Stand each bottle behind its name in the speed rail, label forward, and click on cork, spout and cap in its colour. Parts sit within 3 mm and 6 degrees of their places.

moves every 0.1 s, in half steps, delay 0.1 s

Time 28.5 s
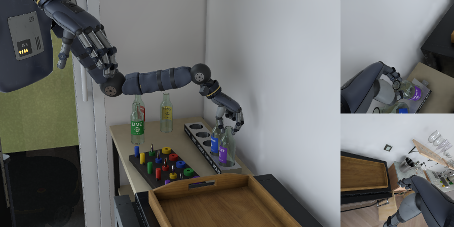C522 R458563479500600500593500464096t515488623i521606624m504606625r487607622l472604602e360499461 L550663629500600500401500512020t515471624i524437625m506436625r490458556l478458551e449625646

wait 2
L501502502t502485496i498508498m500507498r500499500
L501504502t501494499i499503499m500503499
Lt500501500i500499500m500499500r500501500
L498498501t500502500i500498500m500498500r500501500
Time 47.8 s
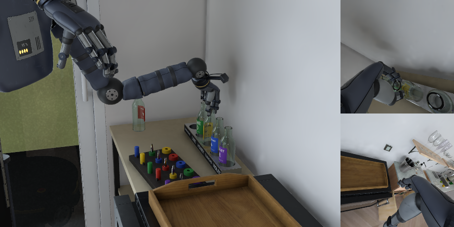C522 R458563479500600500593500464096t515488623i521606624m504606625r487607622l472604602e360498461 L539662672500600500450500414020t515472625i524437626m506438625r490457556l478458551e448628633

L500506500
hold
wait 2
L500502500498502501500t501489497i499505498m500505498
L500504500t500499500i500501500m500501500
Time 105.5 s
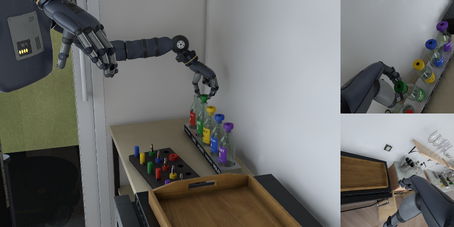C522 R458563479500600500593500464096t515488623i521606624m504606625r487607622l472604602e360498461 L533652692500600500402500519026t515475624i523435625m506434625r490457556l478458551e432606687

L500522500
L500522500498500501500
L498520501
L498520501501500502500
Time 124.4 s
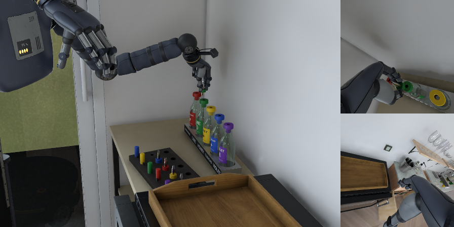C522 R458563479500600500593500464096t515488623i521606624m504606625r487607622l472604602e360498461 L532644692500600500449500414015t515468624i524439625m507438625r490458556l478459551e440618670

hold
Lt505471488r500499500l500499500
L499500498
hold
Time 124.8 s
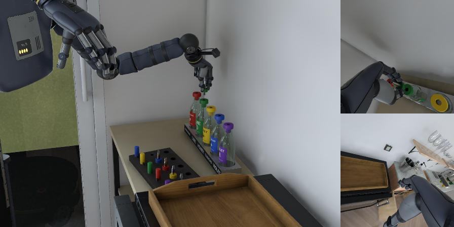C522 R457563479500600500593500464096t515488623i521606624m504606625r487607622l472604602e360498461 L533644693500600500449500414015t515468624i524439625m507438625r490457556l478458551e442617670

hold
hold
L499500498
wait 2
L500500500
hold
L500504500
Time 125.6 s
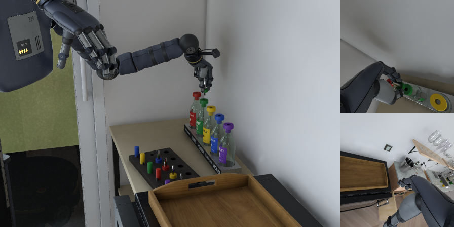C522 R458563479500600500593500464096t515488623i521606624m504606625r487607622l472604602e360498461 L533645692500600500449500414015t516468624i524439625m507439625r490457556l478458551e441617670

L498512501502500499500
L497518499504500499500
L497518499
L498516501
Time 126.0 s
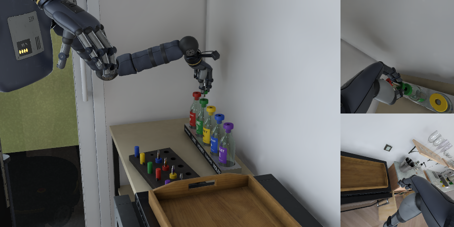C522 R458563479500600500593500464096t515488623i521606624m504606625r487607622l472604602e360498461 L533647692501600501449502414015t516468624i524439625m507439625r490457556l478458551e441618669

L500514500
L500512500
L500508500
L500504500i496517493
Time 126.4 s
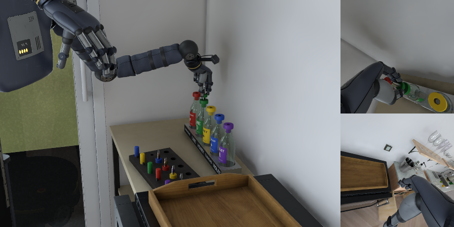C522 R458563479500600500593500464096t515488623i521606624m504606625r487607622l472604602e360498461 L533650692501600502449502414015t516468624i524439625m507439625r490457556l478458551e440619669

L500504500
hold
hold
L500514500
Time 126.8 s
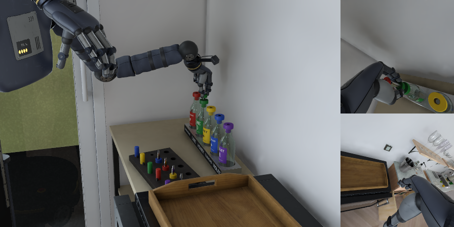C522 R457563479500600500593500464096t515488623i521606624m504606625r487607622l472604602e360498461 L533650692501600502449502414015t516468624i523438625m507439625r490457556l478458551e440619669

L498524501499500503500
L498530501
L500532500
L498538501
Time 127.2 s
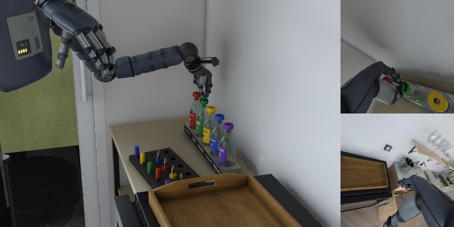C522 R457563479500600500593500464096t515488623i521606624m504606625r487607622l472604602e360498461 L533652693501600502449502414015t516469624i523438625m507439624r490457556l478458551e440619668

L498544501497500505500t502469487i498515494
hold
hold
hold
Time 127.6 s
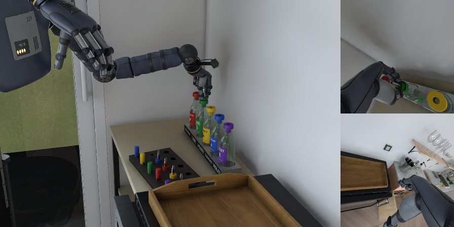C522 R456563478500600500593500464096t515488623i521606624m504606625r487607622l472604602e360498461 L533653693501600502449502414015t516469624i523439625m507439624r490457556l478458551e440619668

hold
L500524500499500503500
L500516500
L502508499
L502504499498500501500t502477492i499511497m499510496
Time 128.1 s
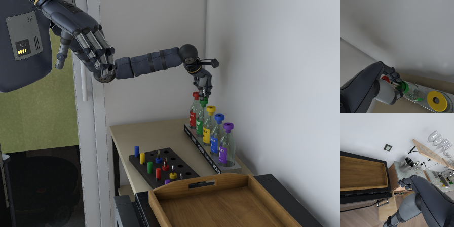C522 R457563479500600500593500464096t515488623i521606624m504606625r487607622l472604602e360498461 L533653692501600502449502414015t516469624i523438625m507439624r490457556l478458551e440619668

L500502500t501492498i500504499m500504499
L498500501498500501500t500501500i500499500m500499500
L500500500497500503500t500502500i499498500m500498500
L500498500t500499500i499500500m500500499
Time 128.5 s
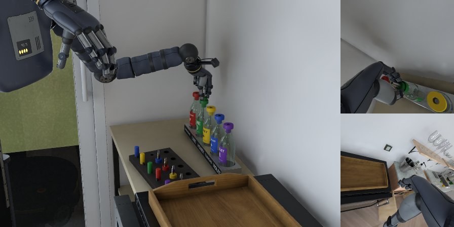C522 R457563479500600500593500464096t515488623i521606624m504606625r487607622l472604602e360498461 L533653692500600501449501414018t516470624i524437625m507438625r490457556l478458551e440619668

L500484500t500501500i499500500m500499500
L500464500t500506500i500494500m500494500r500500501l500500501
L500438500502502499500t500511499i500490499m500489500r500502503l501502503
L497426497500506500500t500508500i501492500m500492500r500501503l501502506e507480523
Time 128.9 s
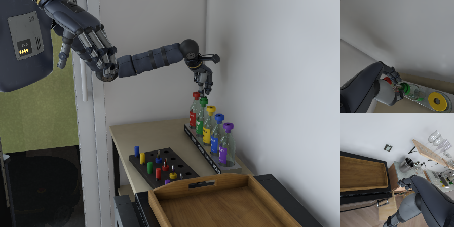C522 R458563479500600500593500464096t515488623i521606624m504606625r487607622l472604602e360498461 L533648692499600500449500414025t515474624i523433625m507434625r490457557l478458551e441619668

L489436487500514500500t500504500r500502506l501501503
L477462474500522500500l501502503
L462500455500532500500t500499500r500500504l501502503
L452526442498540501500r500500502
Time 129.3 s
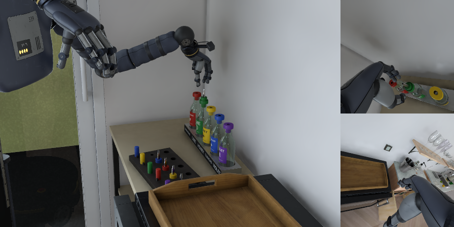C522 R458563479500600500593500464096t515488623i521606624m504606625r487607622l472604602e360498461 L530637689500600501439501421038t515480624i524427625m507428625r490459563l479461556e439616673

L443546434498546501500r500500502l500500502
L442552431500548500500
L442556431500548500500r500500502l500499501
L444556430500548500500
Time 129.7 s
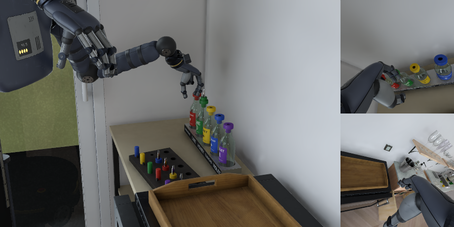C522 R457563479500600500593500464096t515488623i521606624m504606625r487607622l472604602e360498461 L518647674500600501416500446037t515479624i524427625m507428625r490459565l478461559e423621673

L442558431498550501500
L442556431498550501500e427490513
L442556431498548501500e436484517
L442556431498548501500
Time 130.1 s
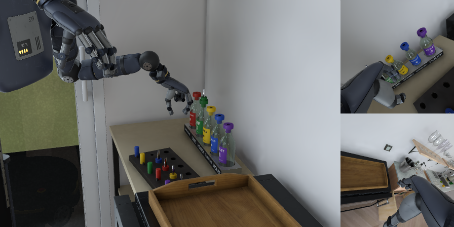C522 R458563479500600500593500464096t515488623i521606624m504606625r487607622l472604602e360498461 L505659660500600501402500479037t515479624i524427625m507428625r490459566l478461559e406621675

L444558432498548501500
L445560434500548500500
L452566442500546500500
L462570454498542501500
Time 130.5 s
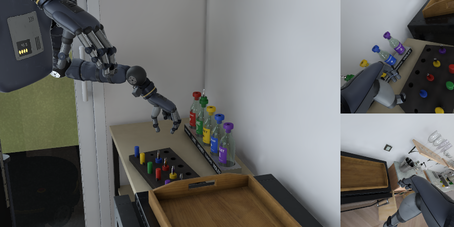C522 R457563479500600500593500464096t515488623i521606624m504606625r487607622l472604602e360499461 L493671645500600501401500515037t515479624i524427625m507428625r490459566l478461559e396617678

L477562474498532501500
L490546489500520500500
L497524497
L500508500
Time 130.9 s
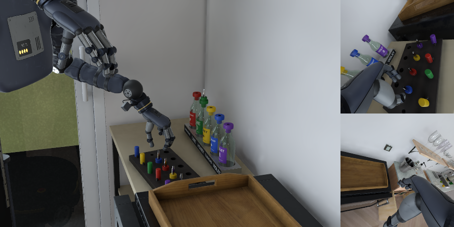C522 R458563479500600500593500464096t515488623i521606624m504606625r487607622l472604602e360499461 L489683640500600501406500535037t515479624i524427625m507428625r490459566l478461559e396615681

hold
hold
hold
hold
L500512500
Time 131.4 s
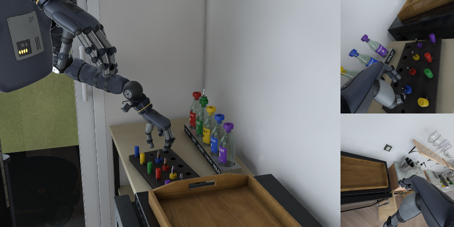C522 R457563479500600500593500464096t515488623i521606624m504606625r487607622l472604602e360499461 L489683640500600500406500535037t515479624i524427625m507428625r490459566l478461559e396615681

L500526500498502501500
L499540498
L500548500t500496500i500504500m500503500
L499544498i500505500m500504500
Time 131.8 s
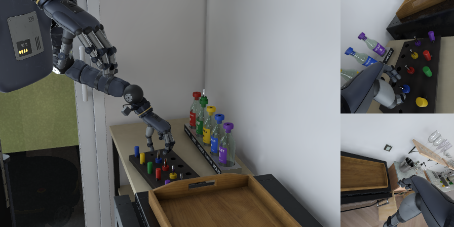C522 R457563479500600500593500464096t515488623i521606624m504606625r487607622l472604602e360499461 L489688640500600500406500535037t515479624i524427625m507428625r490459566l478461559e397616681

L500532500t500496500i500505500
L498518501t499496500i500505500m500504500
Lt499496500i500505500m500504500
Li500505500m500504500
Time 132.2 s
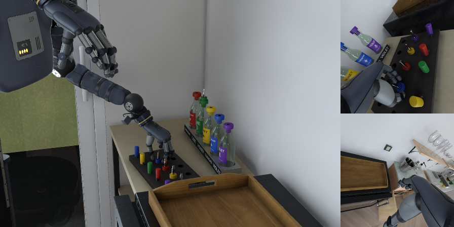C522 R458563479500600500593500464096t515488623i521606624m504606625r487607622l472604602e360499461 L489695640499600500406500535027t515474624i524433625m507432625r490459566l478461559e398618678

Lt500496500i500505500m500504500
Lt500496500i500505500m500504500
Lt500499500i500501500m500504500
Lt500501500m500502501
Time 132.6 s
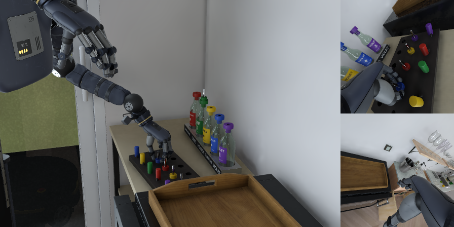C522 R457563479500600500593500464096t515488623i521606624m504606625r487607622l472604602e360499461 L489695640500600500406500535019t515471624i524438626m507437625r490459566l478461559e398618678

Lt501488497i499506498m499504498r500500499l500500499
Lt503476492i498512496m499508496r500500497l501500497
hold
Li498512496m500509496r500500497
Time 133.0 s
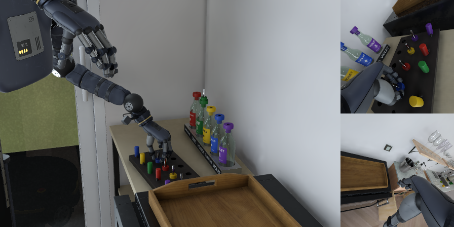C522 R457563479500600500593500464096t515488623i521606624m504606625r487607622l472604602e360499461 L489695640500600500406500535016t515470624i524439625m506438625r490459565l478461558e398618678

Lr500500497l501500498
L502498499t502478493m500510496l501500498
L502484499t502477492i498513496r500500497l500500498
L503466501r500500497l500500498
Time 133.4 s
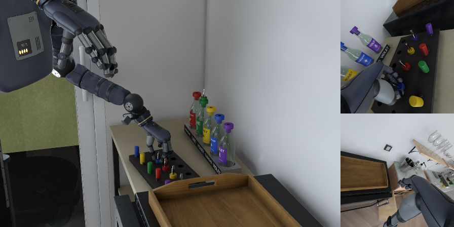C522 R457563479500600500593500464096t515488623i521606624m504606625r487607622l472604602e360499461 L489695640500600500406500535015t515469624i524440625m506438625r490459562l479461555e398618678

L509446503500498500500t503476491i497513495m499511495l500500498
L523430505500496500500m499512495r500499497l500499498
L542422507500494500500t504475491i497513495
L563424511500494500500t504475490m499512494l500499499
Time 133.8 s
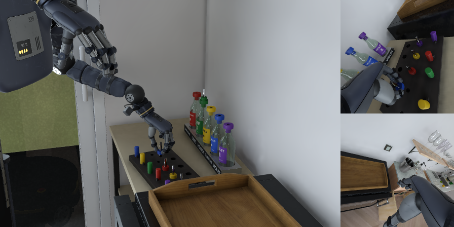C522 R457563479500600500593500464096t515488623i521606624m504606625r487607622l472604602e360499461 L491685640500600500406500534015t514469624i524440625m506438625r490459559l479460553e399615681

L576428513500494500500t504474490i498514495r500499499l500499499
L583434515500492500500
L585436515500492500500t504473489m500513494r500499499l500499499
L583436515500494500500i496515494r499499499
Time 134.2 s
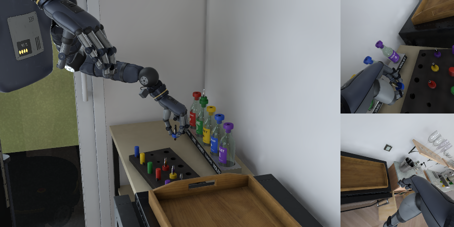C522 R458563479500600500593500464096t515488623i521606624m504606625r487607622l472604602e360499461 L506669643500600500404500529014t514469624i525440625m505438625r490458557l478459551e411614684

L583436515500494500500t505472489
L583436515500492500500
L583436515500492500500t505471488i497516494m500514494
L583438515501494497500
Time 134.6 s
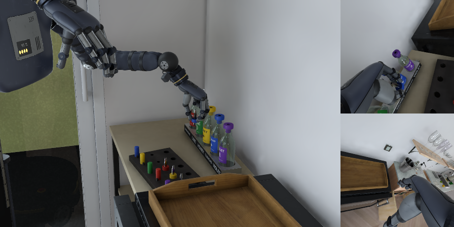C522 R457563479500600500593500464096t515488623i521606624m504606625r487607622l472604602e360499461 L524656646500600499403500524015t514469624i523440625m506438625r490457556l478458551e427611684

L578446515501494497500
L569458513500494500500
L551480509
L531502505
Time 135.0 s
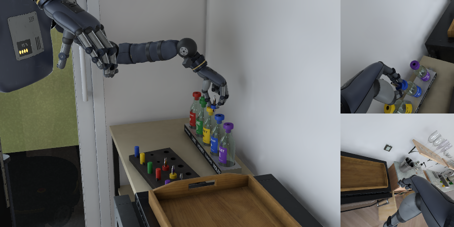C522 R458563479500600500593500464096t515488623i521606624m504606625r487607622l472604602e360499461 L541644649500600500402500520015t514469624i523440626m507438625r489457556l478458551e442607681

L513510502
hold
hold
hold
